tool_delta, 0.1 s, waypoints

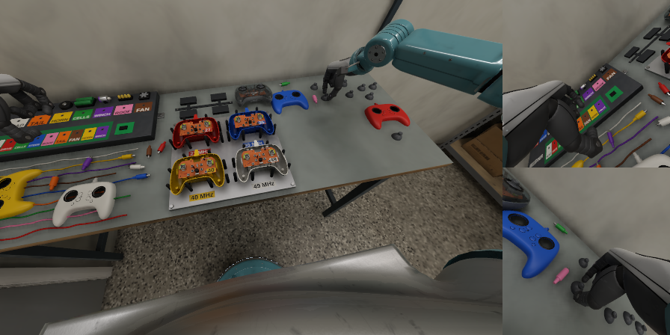R 271 380 527, 0 100 0, -19 0 98, 12, tips 15 28 124, 15 66 125, 6 44 74. L -429 259 253, 0 100 0, 19 0 -98, 28, tips 16 -17 107, 16 -77 108, 6 -43 74. Base. Camera 401, 0 86 50, 100 0 0

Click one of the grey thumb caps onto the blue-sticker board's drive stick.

R500500500500500500492t500505500i500493500m500500500 Lt500500500i500500500m500500500 B500500500
